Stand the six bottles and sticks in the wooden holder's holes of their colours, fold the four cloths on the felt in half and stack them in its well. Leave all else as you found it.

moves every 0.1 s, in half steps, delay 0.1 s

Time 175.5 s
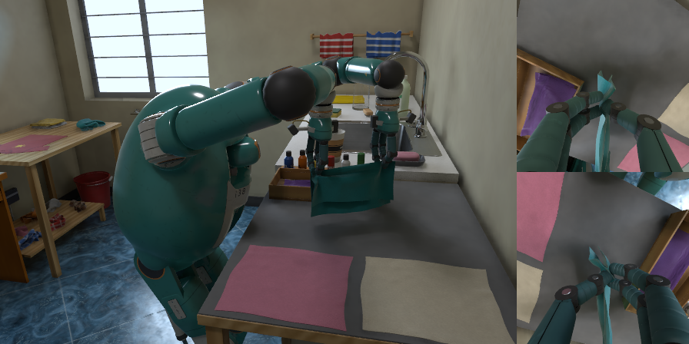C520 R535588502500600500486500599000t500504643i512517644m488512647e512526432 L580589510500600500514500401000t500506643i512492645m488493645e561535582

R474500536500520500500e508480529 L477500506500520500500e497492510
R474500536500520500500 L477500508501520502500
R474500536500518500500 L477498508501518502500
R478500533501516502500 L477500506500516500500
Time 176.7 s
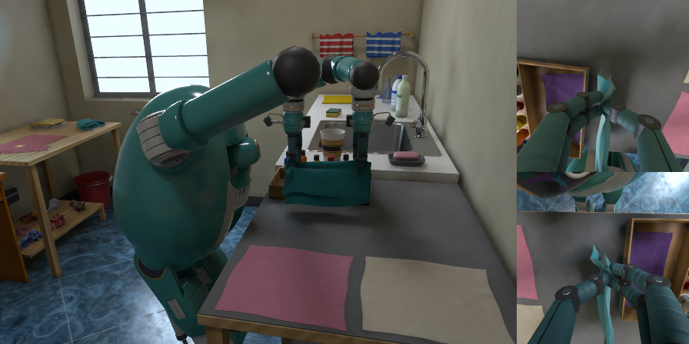C520 R521589523500600500521500598000t500504643i512517644m488512646e516519450 L566590515500600500479500402000t500506643i512492645m488494645e560534590

R488504519500506500500 L486502507500506500500
R489504517501506502500e500492519 L487502506500506500500
R490502514501506502500 L490504508500506500500
R494500508 L493502504
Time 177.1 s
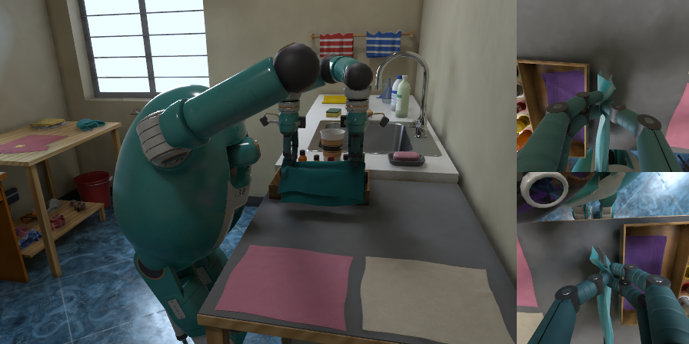C520 R519590527500600500525500597000t500504643i512517644m488512646e517517454 L563590517500600500475500403000t500506643i512492645m488494645e560534591

hold
hold
hold
hold
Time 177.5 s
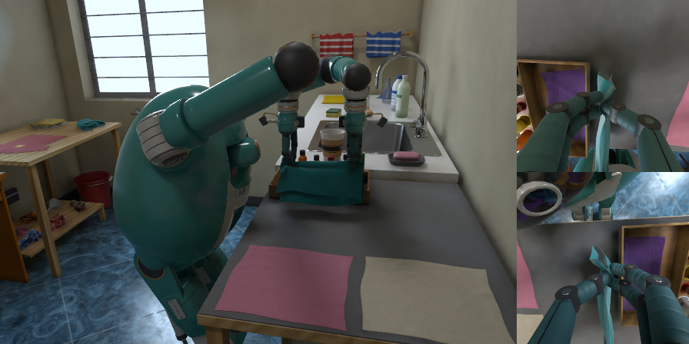C520 R519590527500600500525500597000t500504643i512517644m488512646e517517454 L563590517500600500475500403000t500506643i512492645m488494645e560534592

hold
hold
hold
hold
